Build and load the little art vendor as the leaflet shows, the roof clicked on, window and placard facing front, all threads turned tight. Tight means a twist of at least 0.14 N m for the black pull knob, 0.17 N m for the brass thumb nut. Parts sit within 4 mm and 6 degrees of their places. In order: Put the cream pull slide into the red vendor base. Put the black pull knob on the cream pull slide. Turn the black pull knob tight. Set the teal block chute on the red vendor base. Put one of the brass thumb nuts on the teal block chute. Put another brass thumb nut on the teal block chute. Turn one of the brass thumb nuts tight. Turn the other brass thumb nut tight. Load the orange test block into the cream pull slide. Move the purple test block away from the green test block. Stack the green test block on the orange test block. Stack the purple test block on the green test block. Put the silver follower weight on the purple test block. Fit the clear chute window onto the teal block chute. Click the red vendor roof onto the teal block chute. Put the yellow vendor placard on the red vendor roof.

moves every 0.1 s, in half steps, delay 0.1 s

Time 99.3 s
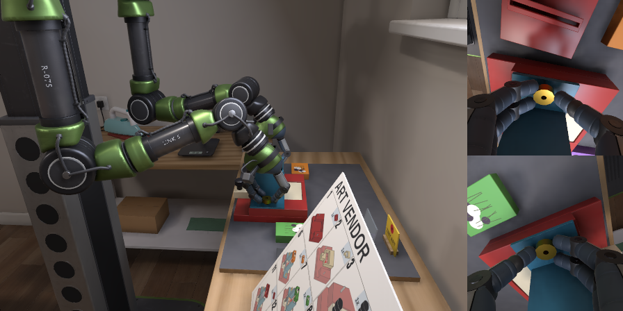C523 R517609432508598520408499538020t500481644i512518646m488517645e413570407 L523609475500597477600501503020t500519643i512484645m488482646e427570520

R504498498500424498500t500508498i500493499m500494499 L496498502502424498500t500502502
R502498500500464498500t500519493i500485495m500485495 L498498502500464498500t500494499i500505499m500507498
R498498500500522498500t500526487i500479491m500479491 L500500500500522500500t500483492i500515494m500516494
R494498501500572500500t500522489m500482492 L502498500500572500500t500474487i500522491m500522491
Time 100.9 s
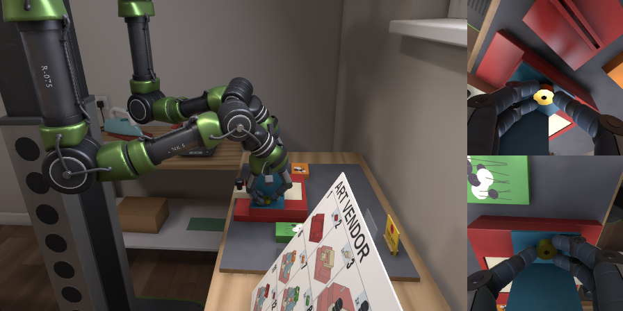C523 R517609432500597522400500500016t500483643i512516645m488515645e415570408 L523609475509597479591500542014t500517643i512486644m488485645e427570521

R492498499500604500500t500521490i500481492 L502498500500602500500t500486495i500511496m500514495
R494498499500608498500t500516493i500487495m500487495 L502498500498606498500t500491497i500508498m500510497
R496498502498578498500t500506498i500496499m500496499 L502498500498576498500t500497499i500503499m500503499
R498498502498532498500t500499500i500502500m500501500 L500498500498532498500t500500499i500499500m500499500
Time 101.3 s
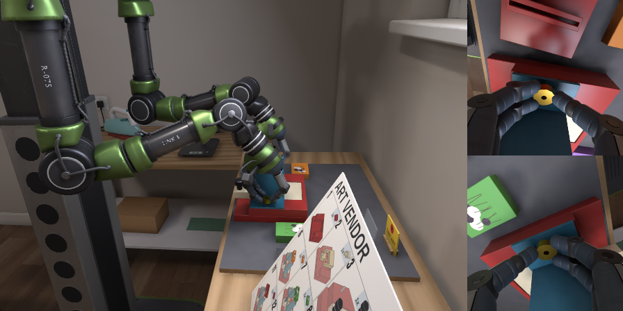C523 R517609432512597519415499553015t500484643i512514645m488515645e413570407 L523609475496597478599501488014t500517643i512486645m488486646e428570520

R500500500498474500500t500498500i500503500m500502500 L498498502500474498500t500502500i500498500m500498500
R502500500500428500500t500498500i500503500m500502500 L496498502500430500500
R502500500500402500500 L494498501500402500500
R502498500500398498500t500496502i500502501m500500501 L494498499500396498500t500502502i500499501m500501500
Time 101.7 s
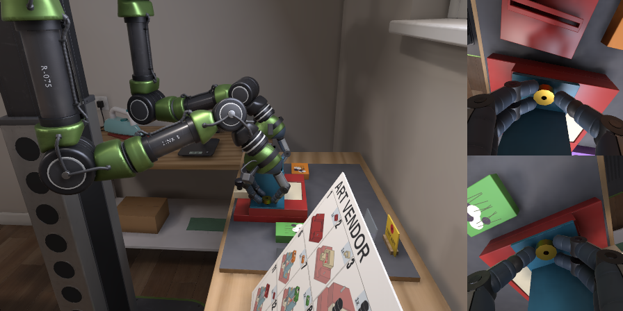C523 R517609432508598520408500538021t500480644i512518646m488518645e413570407 L523609475500597477600501503019t500519643i512484645m488483646e427570520

R502498500500424498500t500507499i500494499m500495499 L496498500500424498500t500495499i500504499m500506498
R502498498500464498500t500518493i500485495m500486495 L498498500500464498500t500487496i500510497m500512496
R498498500500522500500t500527487i500478491m500480492 L502500500500522500500t500490497i500508498m500509497
R494498499500572500500t500522489i500482492 L502500500500570500500t500491497m500509497
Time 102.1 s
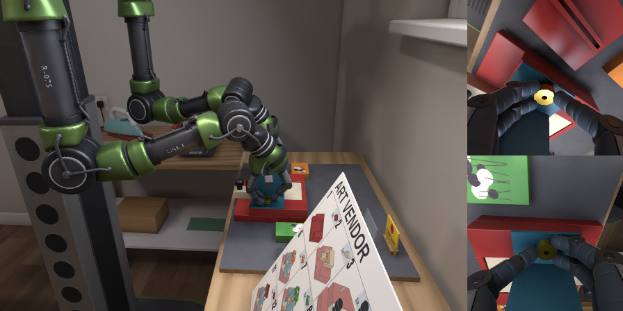C523 R517609432501598522400500503014t500484643i512515645m488515645e415570408 L523609475509597479592500539015t500517643i512486645m488484646e427570521

R492498499500604500500t500519491i500483493 L504498500500602500500t500490496i500507497m500511496
R494496499500608498500t500514494i500488496m500488496 L504498498500608498500t500492497i500506498m500509497
R496496500500578498500t500505498i500496499m500496499 L504498498500576498500t500497499i500502499m500503499
R498496500498534498500t500499500i500501500m500501500 L500498500498532498500t500501500i500499500m500499500
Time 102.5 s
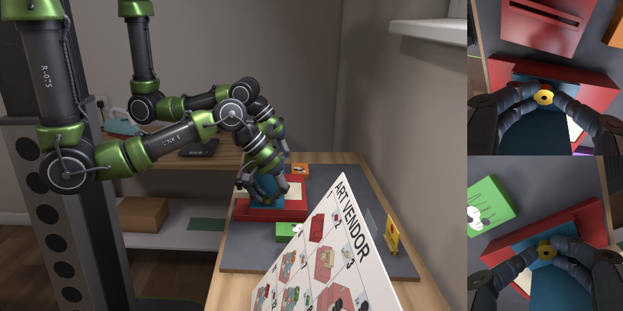C523 R517609432511597519415499553014t500484643i512514645m488514645e413570407 L523609475496597478599501487015t500517643i512486645m488484646e428570520

R498498500500474500500t500499500i500502500m500502500 L498498502500474498500t500503500i500498500m500498500
R500498500500428500500t500498500i500503500m500503500 L494500501500428500500t500503500i500498500m500498500
R502498500500400500500 L494500499500400500500
R504498500500398498500t500500501i500499500m500499500 L494498499500396498500t500500502i500499502m500499501
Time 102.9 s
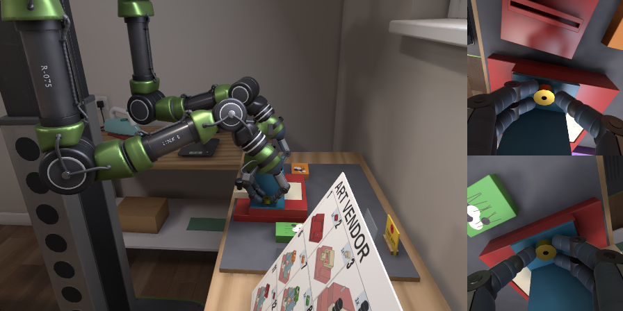C523 R516609432508598521408499539020t500481644i512517646m488517645e413570407 L523609475500597477600501504020t500520643i512484645m488482646e427570520

R504498500500424498500t500512496i500489497m500490497 L498498500500424498500t500504502i500497502m500499501
R500498500500464498500t500522490i500481493m500482493 L500498500500464498500t500493498i500505499m500507498
R498498500500522498500t500522489i500481492m500482493 L500500500500524500500t500480492i500516494m500518494
R494498499500572500500t500515494i500486495m500487496 L502498500500572500500t500473487i500522491m500523491
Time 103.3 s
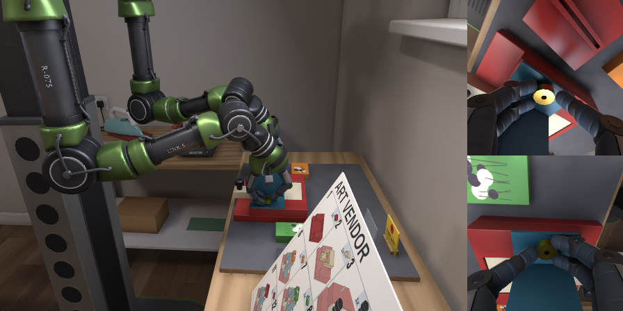C523 R517609432500597522400500500014t500484643i512515645m488515645e415570408 L523609475509597479591500542019t500519644i512484646m488483646e427570521

R492498499500604500500t500512496i500488496m500489497 L502498500500604500500t500478489m500519492
R494498499500608498500t500513495i500487495m500489496 L502496500498608498500t500479491i500517493m500517493
R496498500498580496500t500515494m500488495 L502496500498578496500t500482493i500514495m500516494
R498498500498542498500 L502496500t500484493i500513495m500515494
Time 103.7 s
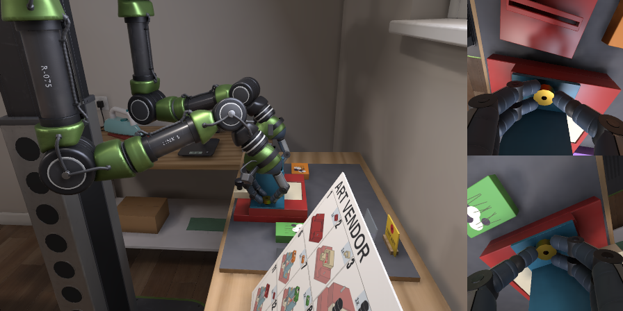C523 R516609432511597519415499553014t500483643i512514645m488514645e413570407 L523609475496597478599501487014t500517643i512486645m488485646e428570520

Rt500514495i500489496m500489496 Lt500485494i500512495m500514495
Rt500512495i500490496m500491496 Lt500487495i500511496m500513495
Rt500511496i500490497m500491497 L500496500500500500500t500488496i500510496m500512496
Rt500510496i500491497m500492497 Lt500489496m500511496
Rt500510497 Lt500490496i500509496
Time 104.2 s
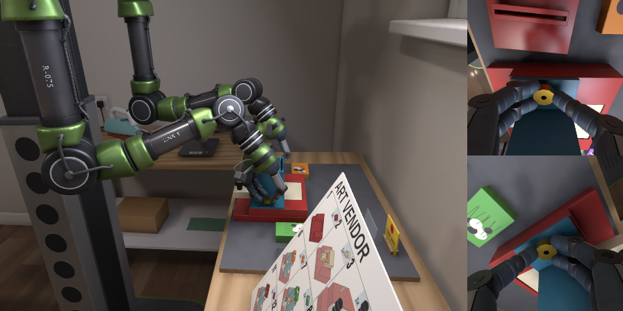C523 R516609432514597517422500562014t500483643i512515646m488514645e414570407 L523609475495597478597500477015t500517644i512485646m488484646e429570519

Rt500507498i500493498m500494498 L500498500t500493498i500507498m500508498
R498498500500498500500t500502499i500498499m500498499 L500498500500498500500t500497499i500502499m500503499
R498500500500490500500t500499500i500501500m500501500 L498498500500490500500t500501500i500499500m500499500
R500500500500460500500t500498500i500502500m500502500 L498498502500460500500t500502500i500498500m500498500
R500500500500426500500t500497500i500503500m500503500 L494500501500426500500t500503500i500497500m500497500
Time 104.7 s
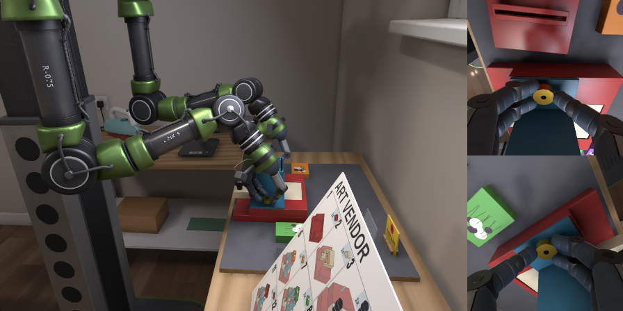C523 R517609432514598517421500561017t500482644i512516646m488515646e414570407 L523609475495597478598500478018t500518644i512484646m488483647e429570519

R500500498500402500500 L494500501500400500500t500503500
R502498498500398498500t500501502i500501501m500502501 L494498499500396498500t500499502i500500501m500501500
R504498498500424498500t500506499i500494499m500495499 L498496500500424498500t500496500i500505499m500506499
R502498500500464498500t500515494i500486495m500487496 L498498500500464498500t500500501i500502500m500503500
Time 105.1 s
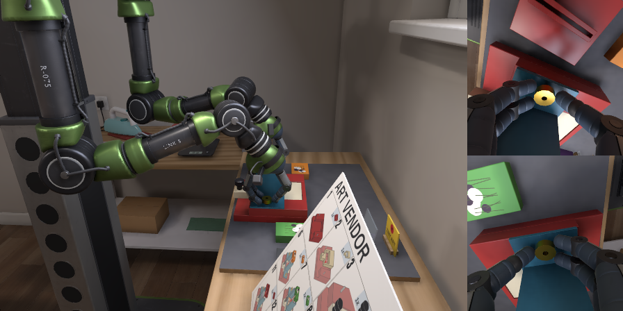C523 R517609432503598522401499516022t500480644i512519646m488518646e414570407 L523609475505597478596501527023t500521644i512482646m488481647e427570521

R498498500500522498500t500524487i500479491m500480491 L500500500500524500500t500496499i500504499m500504499
R494498499500572500500t500518491i500484493m500483493 L500500500500572500500t500491497i500507498m500506498
R492496501500602500500t500516493i500486495m500484494 L502498500500602500500t500490496m500507497
R494496501500608498500t500512496i500490497m500489496 L504498500500606498500t500494497i500505498m500504498
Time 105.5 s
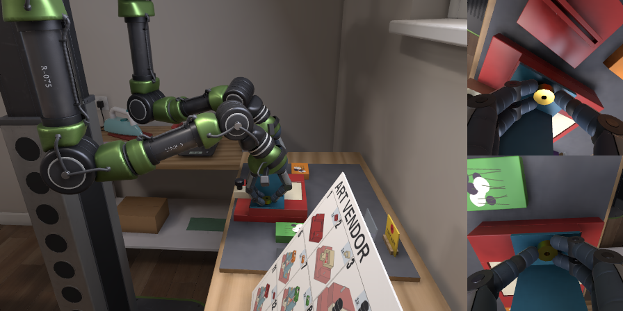C523 R517609432503598522401500516014t500484643i512514645m488515645e414570407 L523609475505597478596501527017t500518645i512484646m488484646e427570521

R496496502500578496500t500505499i500497499m500497499 L502498500500576498500t500499500i500501500m500501500
R498496500500534498500t500500499i500501500m500501500 L500496500498532498500t500502501i500499500m500498501
R500496500500474500500t500499499i500502500m500503500 L498498502498474500500t500504501i500498500m500497501
R502498500500428500500t500498500i500503500m500503500 L496498502500428500500t500504500i500496500m500496500
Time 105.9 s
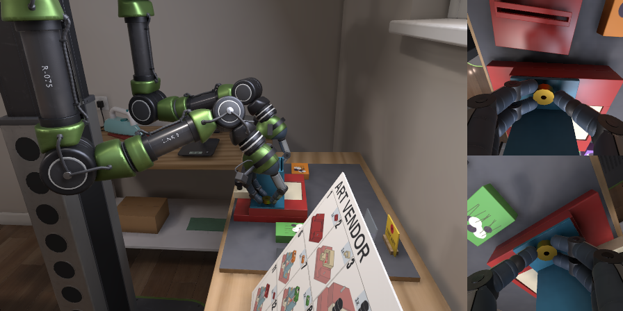C523 R516609432513597518419500559017t500482644i512516646m488516646e414570407 L523609475495597478598500480019t500519645i512482647m488484646e428570519

R502498500500402500500t500499500 L494500501500402500500t500504500m500496500
R502498500500398498500t500496502i500502501m500502501 L494498499500398498500t500497500i500502500m500501500
R502498498500424498500t500506498i500493498m500493498 L498498500500424498500t500493499i500506499m500506499
R502498498500464498500t500518493i500484495m500484495 L500498500500462498500t500498500i500503500m500503500
